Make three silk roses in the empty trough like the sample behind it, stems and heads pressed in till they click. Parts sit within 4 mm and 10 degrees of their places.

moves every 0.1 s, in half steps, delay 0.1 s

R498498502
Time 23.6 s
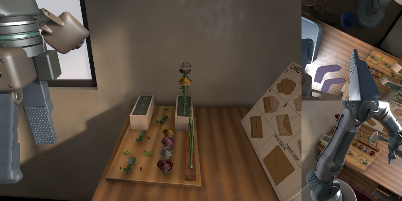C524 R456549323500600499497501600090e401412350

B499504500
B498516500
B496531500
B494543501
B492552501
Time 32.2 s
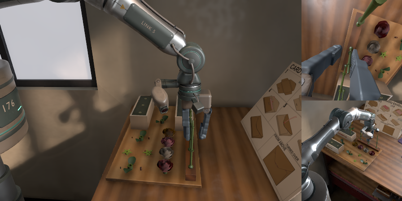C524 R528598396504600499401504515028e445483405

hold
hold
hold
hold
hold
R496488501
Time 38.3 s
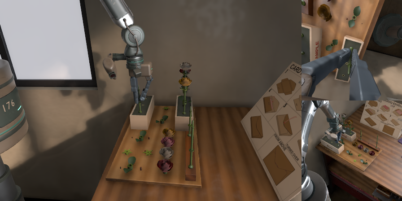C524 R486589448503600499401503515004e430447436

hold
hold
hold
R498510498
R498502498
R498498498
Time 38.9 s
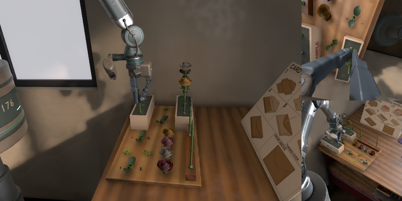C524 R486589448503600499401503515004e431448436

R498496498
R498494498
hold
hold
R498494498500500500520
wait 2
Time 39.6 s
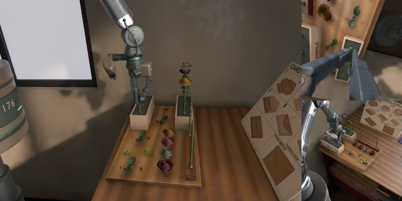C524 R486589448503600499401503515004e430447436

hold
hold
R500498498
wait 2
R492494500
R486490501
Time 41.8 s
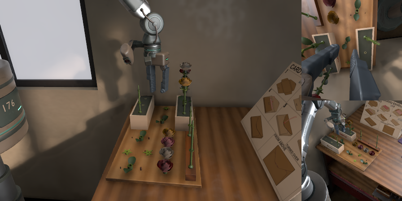C524 R502582453501600499416502555035e433453438

R514570502502534499500
R508572501502530499500
R504570501501524499500
R500556500501516499500
R498538499
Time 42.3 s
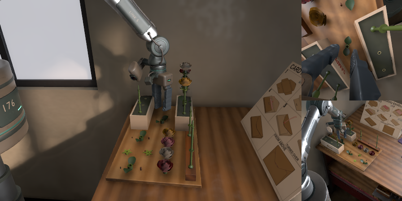C524 R506602455501600499436501577035e440470439

R498518499500502500500
hold
hold
R497496498
hold
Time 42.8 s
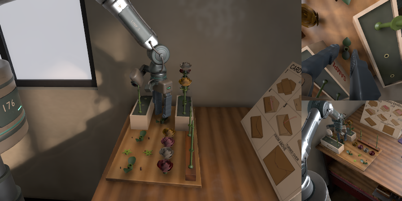C524 R507607455501600499438501579035e441475439

hold
R497508498
R497520498
R497528498
R498528499
R498522499
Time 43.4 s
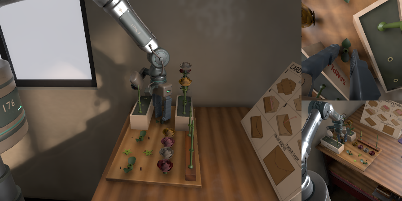C524 R506611455501600499438501579035e442478439

R498514499501500498496
R500506497
R501502496500500500493
R502498494
R502496494
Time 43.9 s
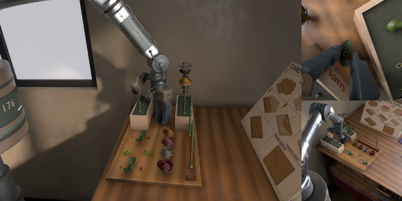C524 R507616454501600499438501579028e442482439

R503496492
R502496494
R498496499
R495496504
hold
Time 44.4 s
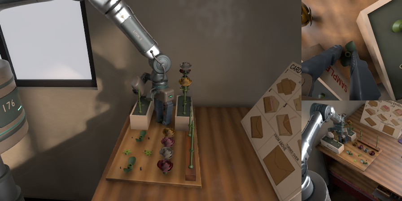C524 R508615453501600499438501579028e443482439

hold
hold
R499500494501504498500
R501500493503506500500
R499498494502506501500
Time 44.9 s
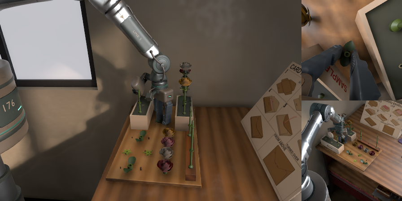C524 R508616453501600500440501580028e443482439

hold
hold
hold
R498498499500498500487
hold
hold
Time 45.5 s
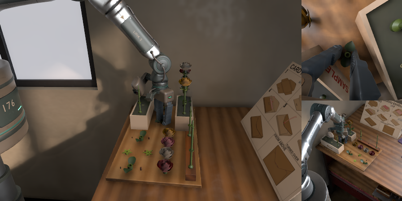C524 R508616453500600500441500580025e443483438

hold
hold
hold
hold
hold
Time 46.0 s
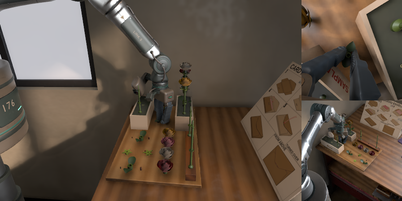C524 R508616453500600500441500580016e443483438

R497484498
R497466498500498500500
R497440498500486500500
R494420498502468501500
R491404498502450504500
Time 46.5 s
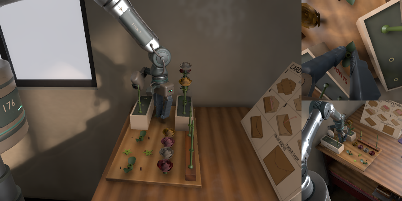C524 R507607453500600500435500576017e442477438

R487398496501436504497
R482398494501430504500
R476400491500426507500
R469406489499424507500
R462410489498426507500
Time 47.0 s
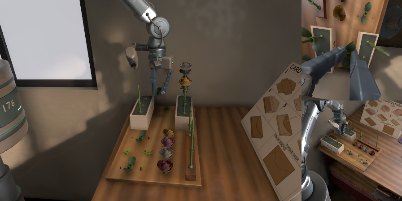C524 R503581452496600500403496523016e435457436

R446416485497428506500
R435426482498430506500
R427458478497442503500
R430494480497456503500
R455520487498474504500
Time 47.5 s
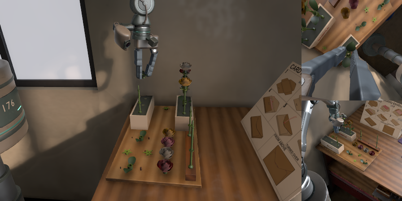C524 R487564447494600494407492463016e424437435

R484528495499490502500
R497522498
R498506499
hold
hold
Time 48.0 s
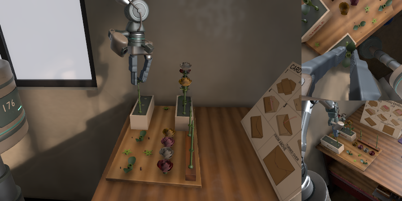C524 R484569446494600492411491456016e423437435

R497502501497500501500
R499508502496500499500
R499514502496500499500
R497516500497500498500
R497516500497500498500
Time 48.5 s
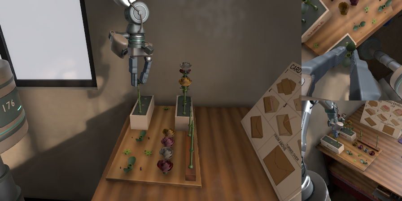C524 R484572447494599490411490456016e424438437

R496514502497500498500
R497512500495500496500
R496510499495500496500
R496506499492500497500
R497502498489500495500
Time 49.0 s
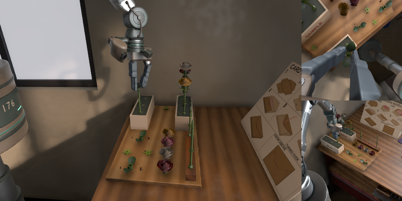C524 R484576447496599486410490456016e425441439

R500500497489500494500
R500500497492500497500
R498502496
R498504496500500500500
R498504496502500501500
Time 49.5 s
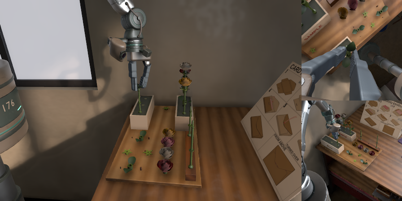C524 R484576447499598479410490457016e425441441

hold
hold
hold
hold
R498496499
R498498499503500500500
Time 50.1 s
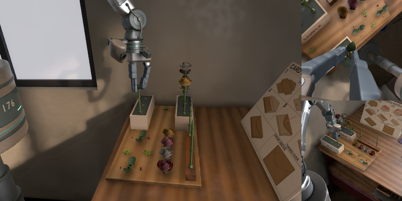C524 R484577447499598480410490457016e425442441

R498500499506500502500
R498504499508500503500
R498506499509500505500
R498506499508500506500
R498504499508500506500
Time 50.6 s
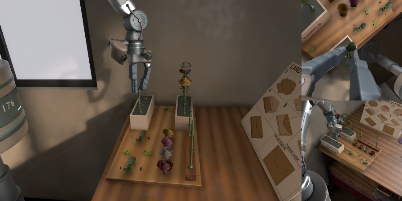C524 R484578447496599484410490457016e426442439

R497506500509500504500
R498504499509500504500
R498506499509500504500
R498510499508498503500
R498520499506498502500
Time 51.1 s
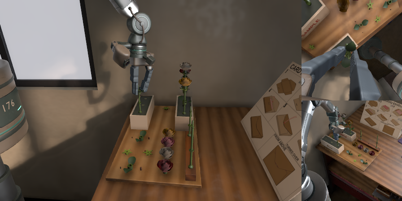C524 R484580447491599492411489456017e428445436

R496536499504500498500
R497540498504502495500
R498530499
R498516499
hold
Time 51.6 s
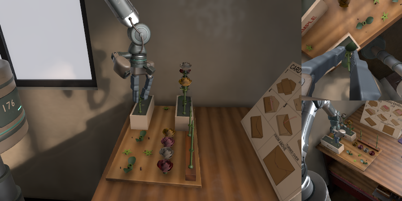C524 R484588447492600496411491455018e432450436

hold
hold
hold
R497498498500500500512
hold
hold
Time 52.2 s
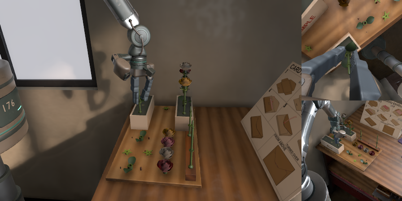C524 R484589447492600496411491455020e432450436

hold
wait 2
R495494497
R492488494
R492480494
R494472498
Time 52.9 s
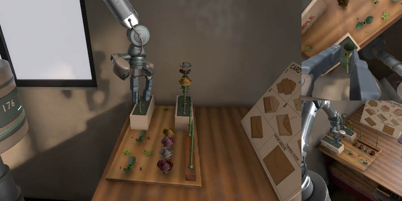C524 R483589446492600496411491455030e431449436

R496458499
R498442499
R498428499
R496424492500500500512
R489448459
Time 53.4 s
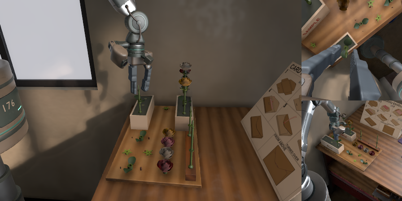C524 R483576446493600496411492455030e426441435

R481482425499502502500
R477512405499504502500
R476532402499504502500
R475544407499504502500
R476550413499506502500
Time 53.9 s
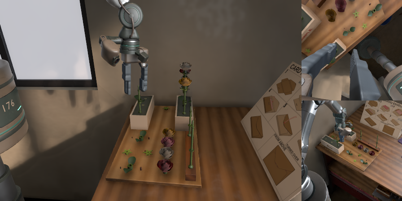C524 R479573427492600496410491457042e424435424

R478554416497506501500
R479562421497504501500
R483570430497504501500
R483578440499506502500
R487578457
